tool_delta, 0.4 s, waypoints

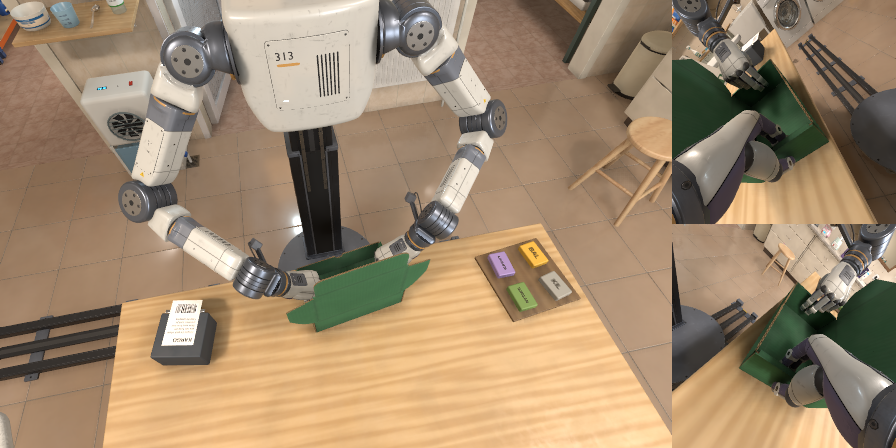R -110 922 408, 0 100 -1, 94 1 33, 6, tips 16 32 125, 23 52 125, 6 53 124, -10 44 56, -22 41 51. L 106 921 483, 0 100 0, 95 1 32, 5, tips 15 -35 124, 23 -55 126, 6 -55 124, -10 -44 55, -22 -42 50. Base. Camera 1762, -3 82 56, 100 4 0

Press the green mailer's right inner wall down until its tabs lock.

R441490503499501486495t501512497i499497499m500497498r500499500l500501500 L470493504500501486495t501490497i499507498m500504499r500501502l500500500 B500499500
